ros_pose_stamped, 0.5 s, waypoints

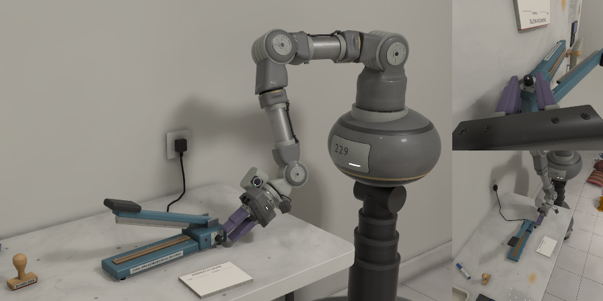R 608 19 44, 84 -10 -54, 54 2 84, 28. Camera 1469 1146 706, -57 -76 -30, -80 60 0
pose: {position: {x: 0.6084, y: 0.0194, z: 0.0443}, orientation: {x: 0.631, y: 0.609, z: 0.303, w: 0.373}}
gripper: {position: 0.0276}

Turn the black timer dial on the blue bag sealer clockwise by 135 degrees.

pose: {position: {x: 0.5848, y: 0.0326, z: 0.0954}, orientation: {x: 0.667, y: 0.654, z: 0.180, w: 0.308}}
gripper: {position: 0.0888}
